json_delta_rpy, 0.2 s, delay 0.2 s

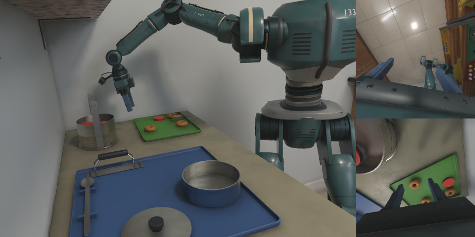R 19 -695 116, -5 19 -98, -97 -25 0, 62. L 380 373 241, 0 0 -100, 0 -100 0, 110. Base. Camera 1015 -265 388, -93 -21 -30, -20 98 -7

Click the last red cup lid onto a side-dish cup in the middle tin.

{"right": {"position": {"x": -42.7, "y": 19.2, "z": -11.4}, "rotation": {"roll": 0.2, "pitch": 0.2, "yaw": 14.0}}}
